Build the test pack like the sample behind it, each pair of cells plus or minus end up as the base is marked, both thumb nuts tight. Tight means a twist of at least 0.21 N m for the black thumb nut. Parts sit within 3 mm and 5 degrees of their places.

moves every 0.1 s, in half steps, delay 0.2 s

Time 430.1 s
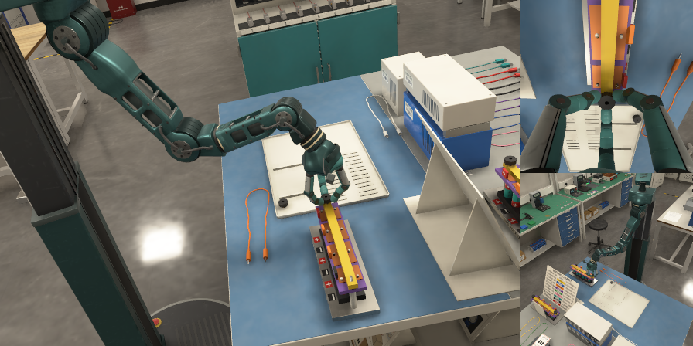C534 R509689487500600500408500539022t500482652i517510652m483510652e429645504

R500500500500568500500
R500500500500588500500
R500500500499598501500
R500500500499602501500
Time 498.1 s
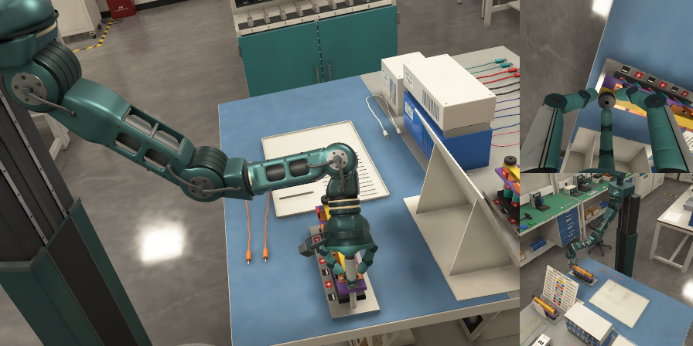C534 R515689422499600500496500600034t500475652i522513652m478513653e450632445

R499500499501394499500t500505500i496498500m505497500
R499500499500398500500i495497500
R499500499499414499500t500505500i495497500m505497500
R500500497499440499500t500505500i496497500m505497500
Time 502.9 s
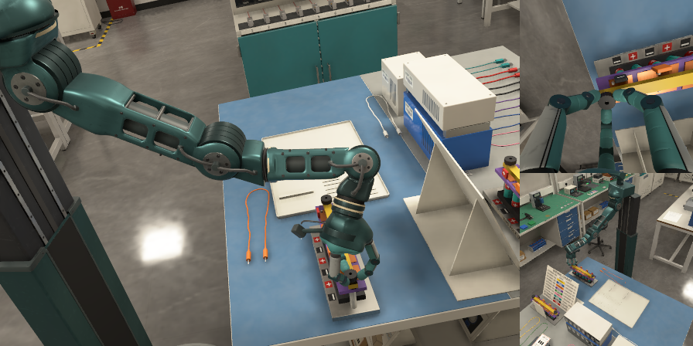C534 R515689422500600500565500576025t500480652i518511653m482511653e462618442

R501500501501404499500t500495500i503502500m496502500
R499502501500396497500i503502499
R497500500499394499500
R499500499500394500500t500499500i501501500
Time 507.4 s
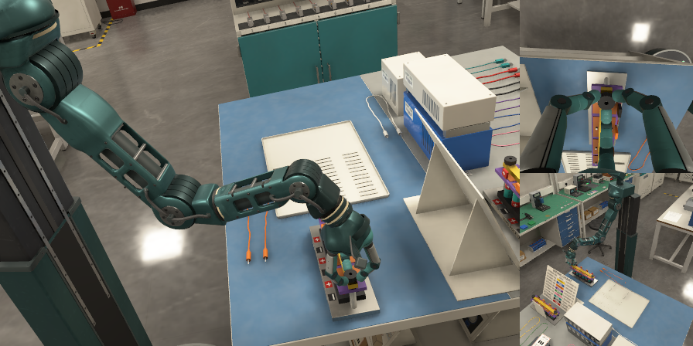C534 R515690422501600500407501536023t500481652i516509652m482510653e434644441

R497498500500512500500t500513494i485492492m518489490
R497500500500534500500i485492492m518489490
R497500500500562503500i485492492m518489490
R499500501500586503500
R499500501499600501500t500512494i487494493m516490491
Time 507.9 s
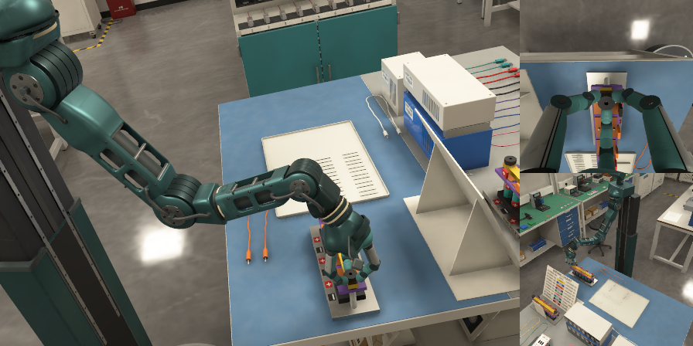C534 R515690422501600500414500551022t500481652i516509652m482510653e436643442

R499498501500606500500t500513494i485493492m517489490
R499500501500608500500i485493492m517489490
R499500501499608501500i485493492m517489490
R500498500499606501500i485493492m517489491
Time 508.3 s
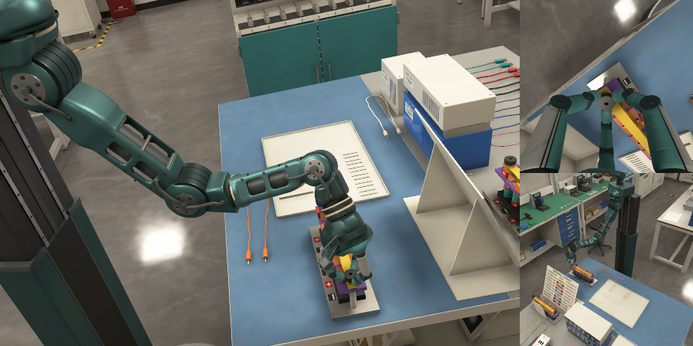C534 R515690422500600501469499595022t500481652i516509652m482510652e445637445

R500498500499606501500
R501498499500596500500t500506497i492496496m509494496
R501498499501578501500t500499500i499500500m501500500
R501498499501538501500i501500500m499500500
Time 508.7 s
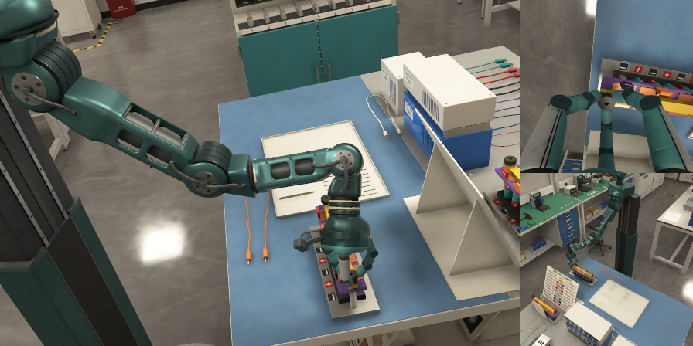C534 R514690422500600500543500590022t500481652i516509652m482510652e458623443

R501498499500488500500t500499500m499501500
R500500500500444500500t500498499i501500499m498501499
R499500501500414500500t500497500i501501499m498501500
R499500501500398500500t500495500i504502499m497502500
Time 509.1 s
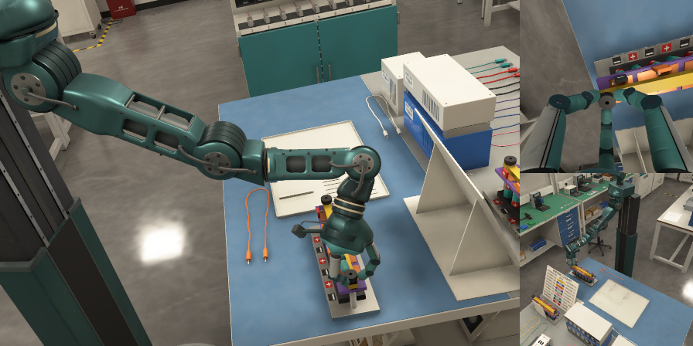C534 R515690422500600500556500583027t500480652i519511653m481511653e458623443

R499500499499394499500i504502500
R499500499499394499500
R499502499500394500500
R499502499500394500500t500504501i497498501m505497500
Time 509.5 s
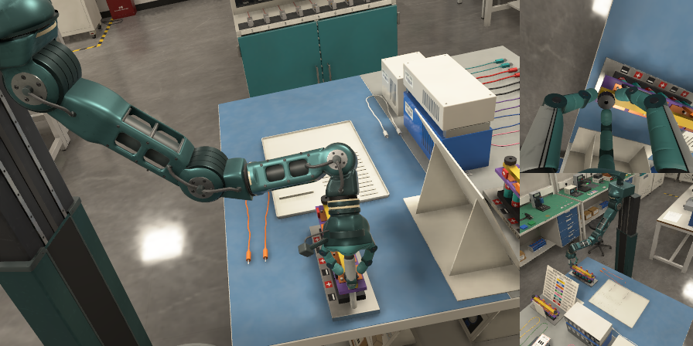C534 R515689422500600500487500599035t500475652i522513652m478513653e445636445

R499500499501394499500m505497500
R499500499500406497500t500505500i496498500m505497500
R499500499499422499500t500506500i495497500m505497500
R499500499500462500500t500506500i495497500m501500500
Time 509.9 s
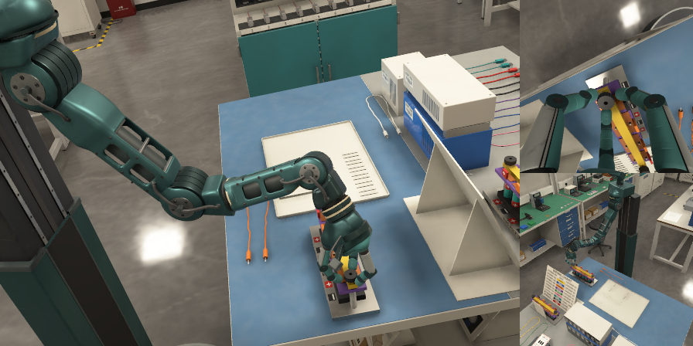C534 R515689422500600500422500563029t500478653i520512653m481511653e436643442

R499502499501512501500t500501499i495497500m500500499
R499502501501556501500t500504498i497498498m506496497
R499502501500586500500t500509496i492495495m513492494
R499502501500602500500t500513494i488493493m516490492
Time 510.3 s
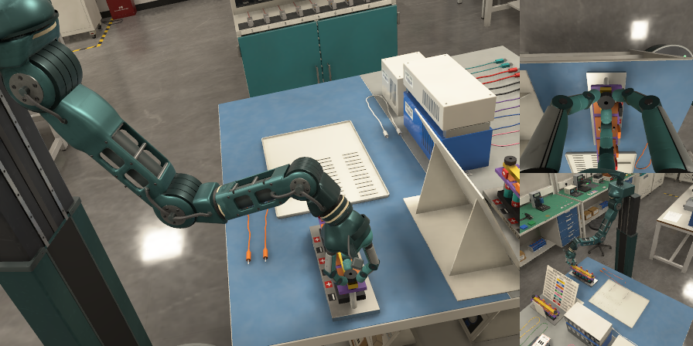C534 R515689422500600500411500546025t500480654i517510653m480511654e435643442

R500500500500606500500t500514494i486492493m517490492
R500500500499606501500t500515494i485492492m518489491
R500500500499606501500t500515493i484491491m519489490
R500500500500606500500
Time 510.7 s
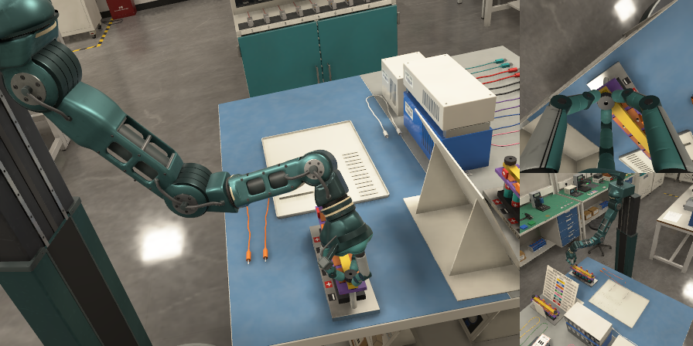C534 R514690422500600500460500592022t500481653i516509652m482510653e442639445

R501500499500606500500
R501500499501596501500t500507497i492495496m510494496
R501500499501576501500t500499500i499500500m500500501
Rt500499500i501500500m499500500
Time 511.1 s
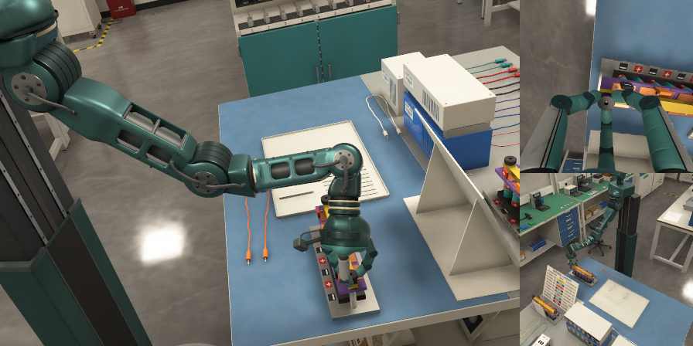C534 R514690422500600500543500590022t500482653i516509652m482510653e458623443

R500500497500488500500t500499500i501501500m499501500
R501500499500444500500t500498500i501501499m498501499
R500500500500414500500t500497500i501501499m498501499
R499500501500398500500t500494499i504502499m496502499
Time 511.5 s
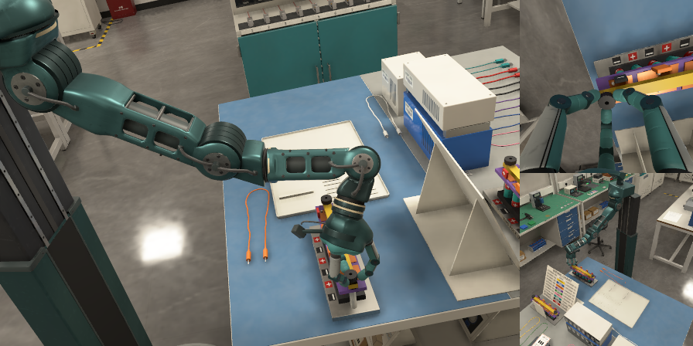C534 R515690422500600500560500580026t500480653i518511653m481511653e461620443

R499500501499394499500t500496500i504502500
R500500500499394499500m498501500
R499500499500394500500t500499500
R499500499500394500500t500506500i496498500m504498500
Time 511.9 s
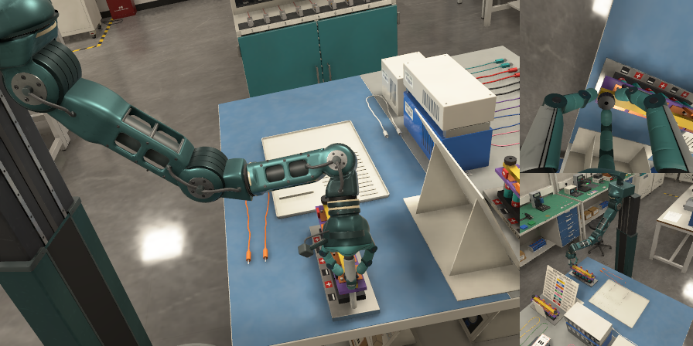C534 R515690422499600500487500599035t500474653i522513652m477513652e445636445

R499500499501394499500
R499500499501404499500t500505500m504497500
R500500500500424497500t500501500i496498500m504498500
R500500500499450499500i496498500m504497500
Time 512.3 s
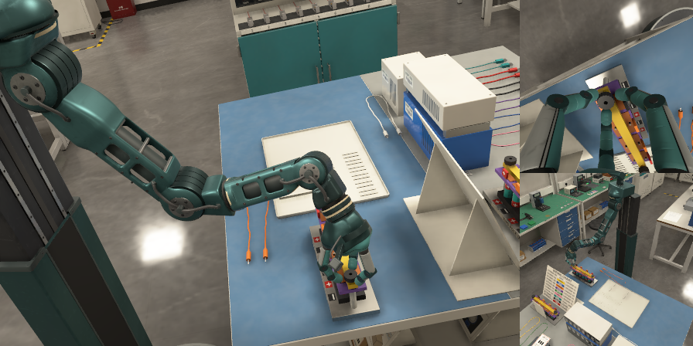C534 R514690422499600500422500562028t500479653i520511652m480512652e436643442

R499500499500478500500i496498500m500500499
R499500499500494500500t500504499i497499499m504497498
Rt500509496i492495496m510494495
Rt500511495i490494494m513492494
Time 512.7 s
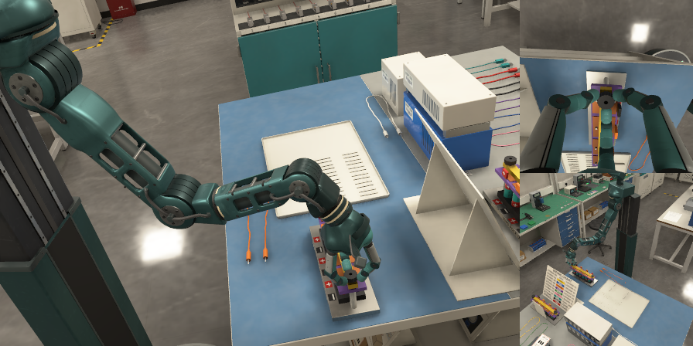C534 R515689422500600499407500536026t500478653i517510653m481511653e434644441

R500500500500514500500
R500500500500536500500
R500500500501562501500
R500500500501586501500
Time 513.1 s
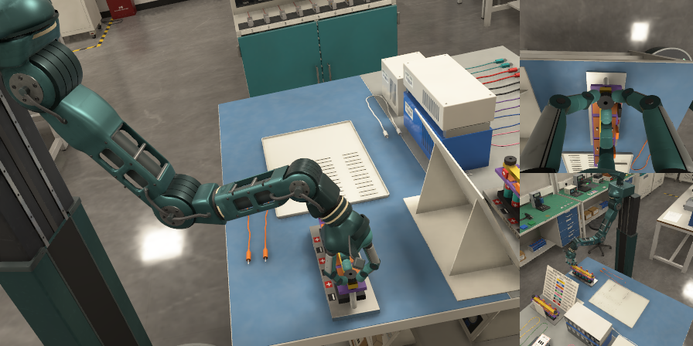C534 R515690422500600500409500542023t500480652i516509652m482510652e434644441

R500500500500600500500t500510496i490494495m513492494
R500500500499604501500t500512495i488493494m515491493
R500500500499606501500t500513495i487492493m516490492
R500500500500606500500t500513494i486492492m517490491
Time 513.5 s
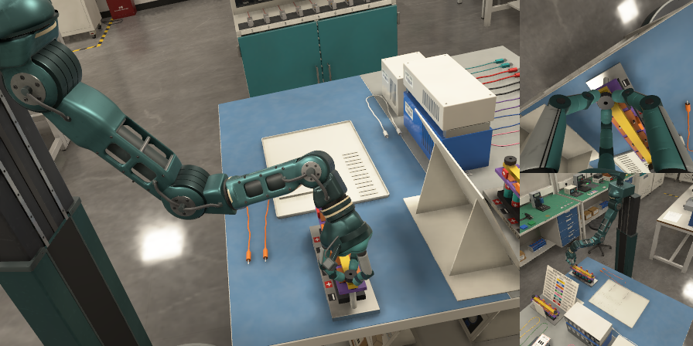C534 R514690422500600500460500591023t500480652i516509652m482510652e442639445

R500500500500606500500
R501500499500606500500
R501500499499596501500t500506497i493496496m509495496
R501500499500576503500t500499500i499500500m500500501
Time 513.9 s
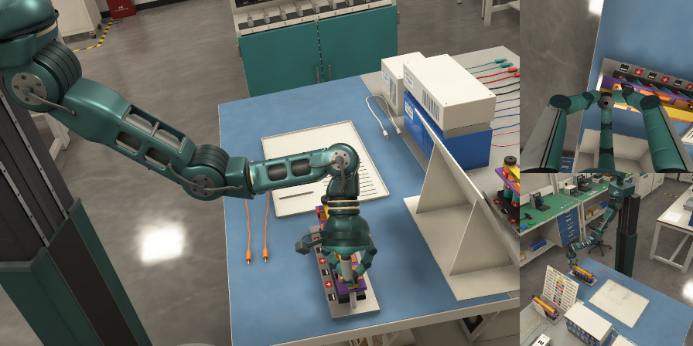C534 R514690422500600500535500594022t500481652i516509652m482510652e455627444

R500500497501538501500i501500500m499501500
R500500497501490499500t500499500m499501500
R500500500501444499500t500498500i501500499m498501499
R500500500500414500500t500497500i501501499m498501499
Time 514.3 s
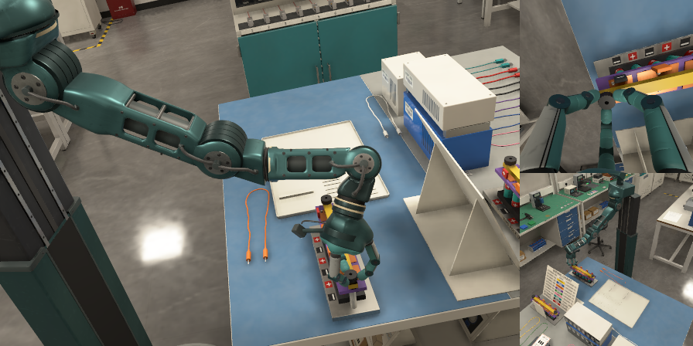C534 R515690422500600500563500578026t500480652i518511652m481511653e462618442

R499500501500398500500t500495500i503502500m497502500
R499500501500394500500
R499500499499394499500
R499500499499394499500
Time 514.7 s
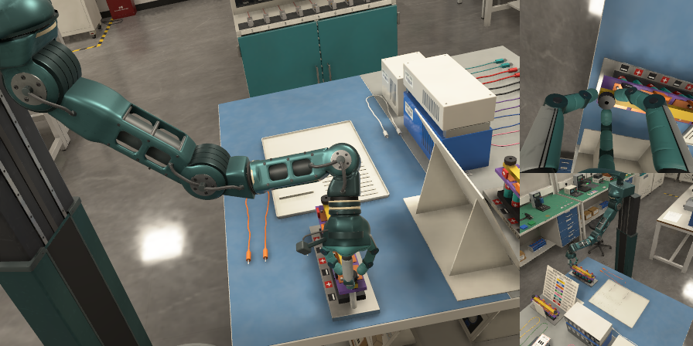C534 R515690422499600501506499600033t500475652i521512652m479512652e452630445

R499502499500394500500t500505500i497498500m504498500
R500500500500394500500
R500500500500406497500t500505500i496498500m504497500
R499500499500422497500t500505500i497498500m504497500
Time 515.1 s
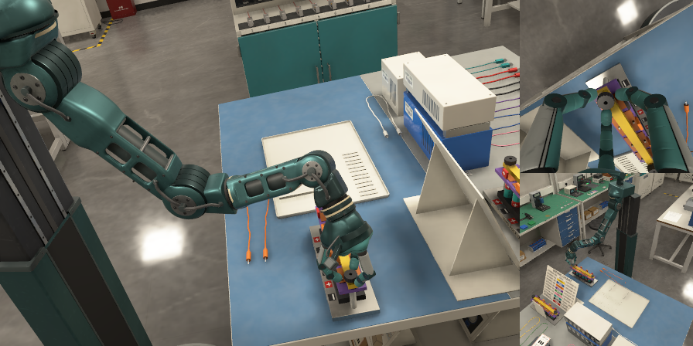C534 R514690422499600500435499576031t500477652i520512652m479512653e440641444

R499502499500462500500t500499500i497498501m501500500
R499502499500512500500t500500499i496498500
R499502501501556501500i496497500
R499502501501586501500t500507498i495497497m508495497
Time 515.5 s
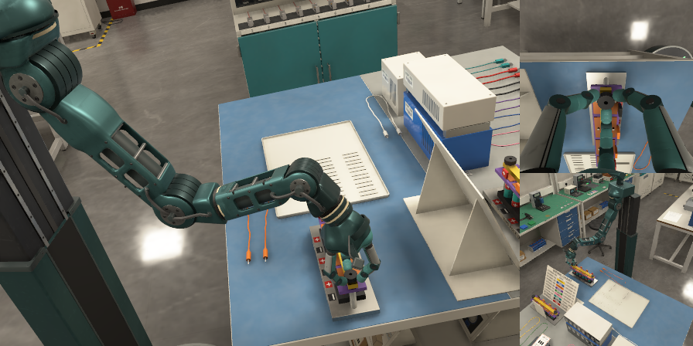C534 R515690422500600500411500546026t500478653i517510653m481511653e435644442

R503500500500600500500t500511496i491495494m513492494
R503500500499606501500t500515494i486492491m518489490
R501498499499606501500i485491491
R501498499500606500500
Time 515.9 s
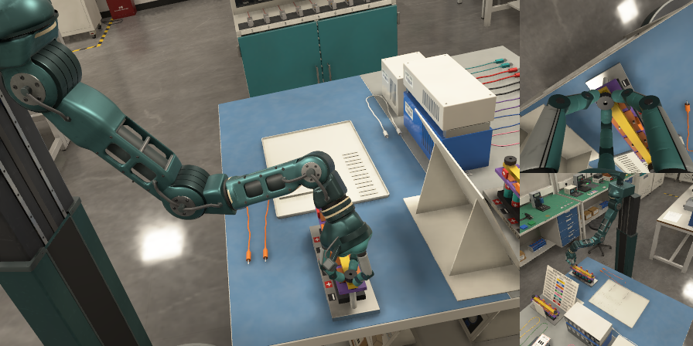C534 R514690422500600501460499592022t500480652i515509652m482510652e442639445

R501498499500606500500
R501498499499606501500
R501498499499596501500t500507497i492496496m509495496
R500498497500578500500t500500499i499500500m500500501
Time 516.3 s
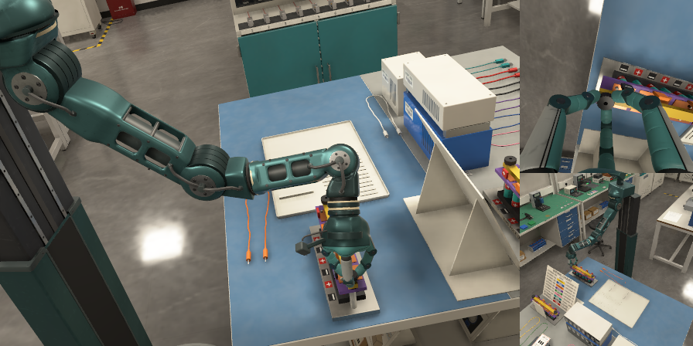C534 R514690422500600500535500594022t500481652i515509652m483510652e455627444

Rt500499500i501500500m499500500
R500498497501490501500t500498500i501501500m499501500
R500498497501444501500t500498500i501500499m498501499
R500500500500414500500t500497500i501501499m498501499
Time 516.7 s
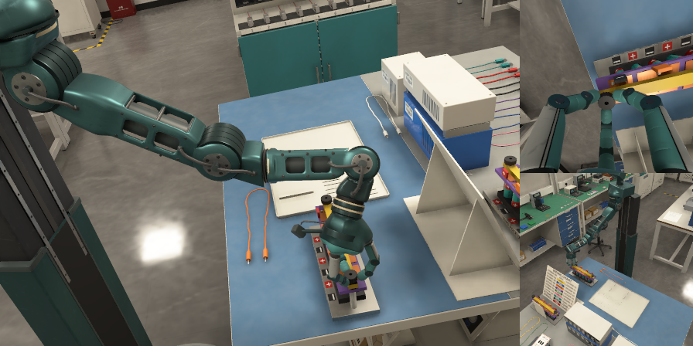C534 R515690422500600500560500580026t500479652i518511653m481511653e461620443

R499502501500398500500t500497500i502501499m497502500
R499500501500394500500
R497500500500394500500t500498500i502501500
R499500499500394500500
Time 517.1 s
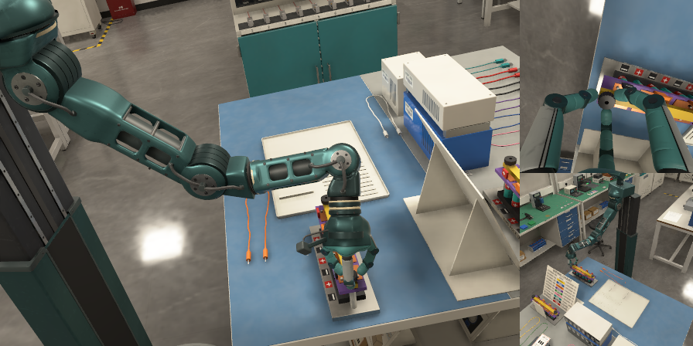C534 R515690422499600500496500600032t500476652i520512652m478512652e449634445

R499502499499394499500t500504501i497498501m504497500
R499500499500394497500
R499500499501406499500t500505500i496498500m505497500
R501500499500424500500t500506500i495497500m505497500
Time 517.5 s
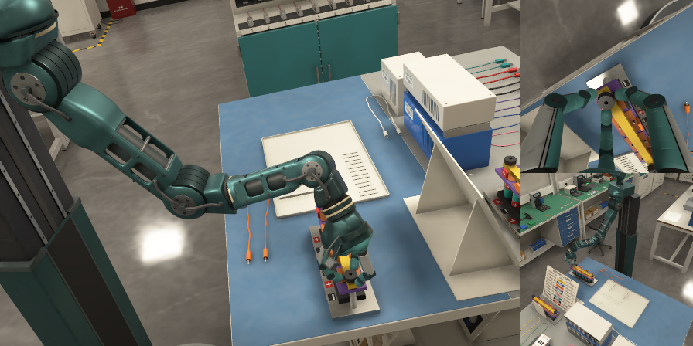C534 R514690422499600500435500576030t500477653i520512652m480512653e440641444

R500502500500450500500t500501500i495497500m501500500
R499500499500476500500t500503499i497498499m505497498
Rt500508496i491495495m511493494
Rt500513494i486492492m517490491
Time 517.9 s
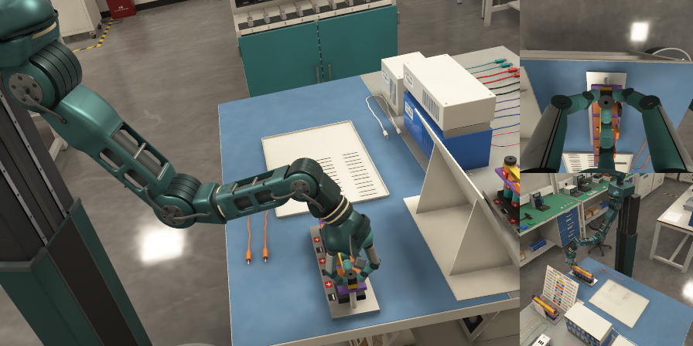C534 R515690422500600500407500537025t500479653i517510654m481511654e435644441

Rt500510495i489494494m514492493
hold
R499500499500504500500
R500500500500524500500m513492494
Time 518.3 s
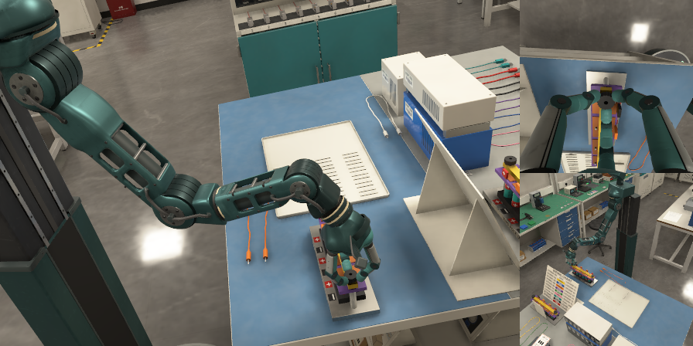C534 R515690422500600500407500536023t500481652i516509652m482510653e435644441

R499500501500548500500
R499502501500574500500
R500502500500594500500
R500500500500604500500t500511495i488493493m514491492
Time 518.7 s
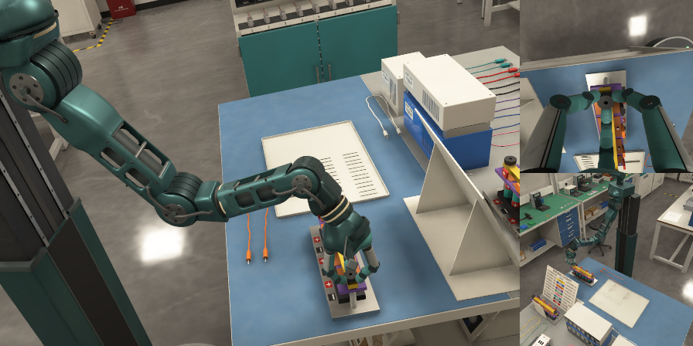C534 R515690422500600500423500563022t500481652i516509652m482510653e437643443

R500500500500606500500t500512495i486492493m516490492
R500500500499606501500t500513494i485492491m518489490
R500500500499606501500m517490490
R501500499500606500500
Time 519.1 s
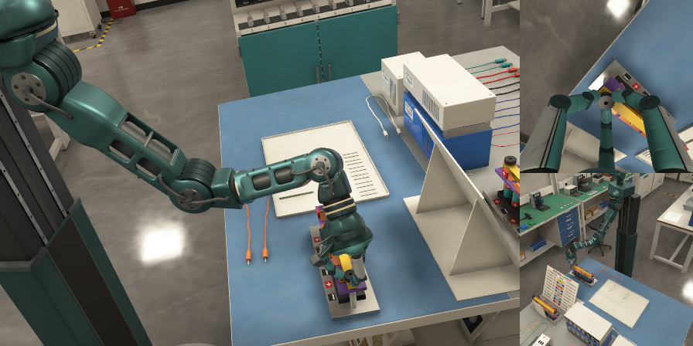C534 R514690422500600500488500599022t500481652i516509652m483510653e446635445

R501500499501602501500t500510496i489494494m513492493
R500500497501586501500t500503499i496498499m504497499
R500500497500562500500t500499500i500500501m499500500
R500500497500514500500t500498500i501500500m499501500
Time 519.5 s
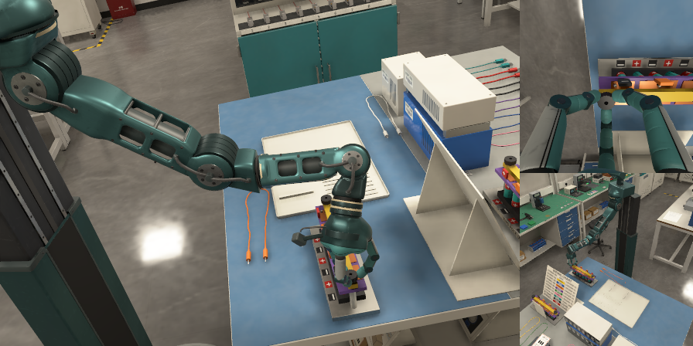C534 R515690422500600500555500583023t500481652i517510652m482510653e460621443

R501500499500466500500t500498500i501500499m499501500
R500502500500426500500t500497500i501500499m498501500
R499500501500404500500t500496500i503502499m496502500
R499500501500396500500t500496500i504502500
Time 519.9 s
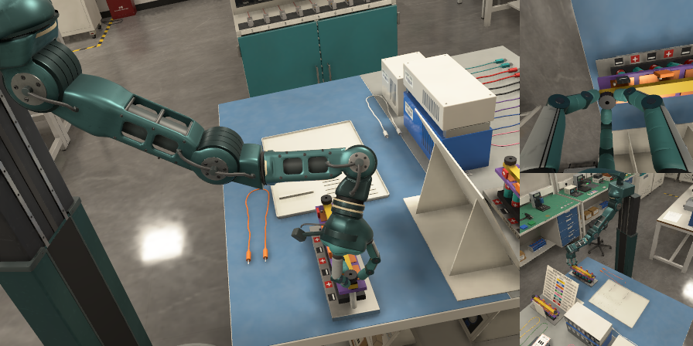C534 R515690422500600500550500587027t500479652i519511653m481511653e460621443

R500500500500394500500i503502500
R499500499500394500500
R499500499501394499500t500503500i498499500m503498499
R500500500500394497500t500505500i496498500m505497499
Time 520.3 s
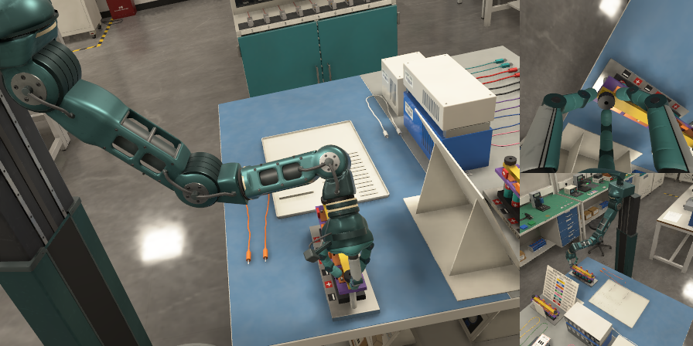C534 R515690422499600500468500595036t500474652i522513652m477513653e444638445

R499500499499398499500m505497500
R499500499499414499500t500505500i496498500m504498500
R500500497501440499500t500500501i496498500m499500500
R500502500501486499500t500499500
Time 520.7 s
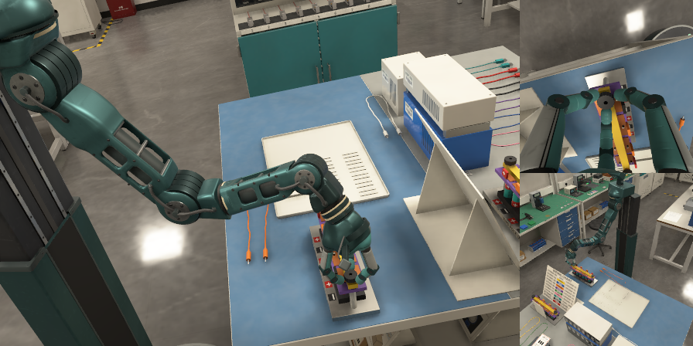C534 R515690422500600499414500551027t500479653i519511652m481511653e435643442

R499502501500534500500i496498500
R499502501501572501500t500507497i495497497m508496497
R500500500501596501500t500511496i490494495m513493495
R501500501499604501500t500515494i486492492m517490492
